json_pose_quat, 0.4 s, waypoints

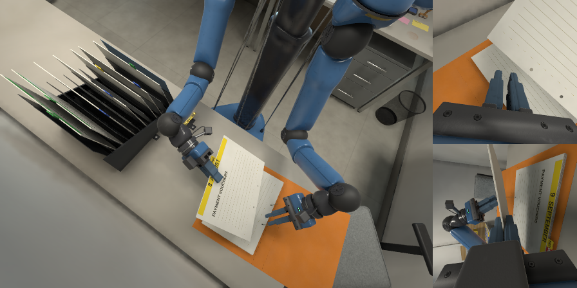R 539 219 149, -1 94 -34, 31 -32 -90, 6. L 498 436 109, 60 -29 -75, -51 -85 -8, 13. Base. Camera 681 260 760, -34 -19 -92, -69 71 11
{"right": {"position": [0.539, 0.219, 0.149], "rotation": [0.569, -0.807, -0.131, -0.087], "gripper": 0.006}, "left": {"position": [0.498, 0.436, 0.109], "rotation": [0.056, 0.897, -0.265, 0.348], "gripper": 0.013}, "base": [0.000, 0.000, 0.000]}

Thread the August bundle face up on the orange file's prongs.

{"right": {"position": [0.533, 0.239, 0.126], "rotation": [0.626, -0.776, -0.003, -0.073], "gripper": 0.000}, "left": {"position": [0.470, 0.468, 0.089], "rotation": [-0.015, 0.928, -0.219, 0.302]}}
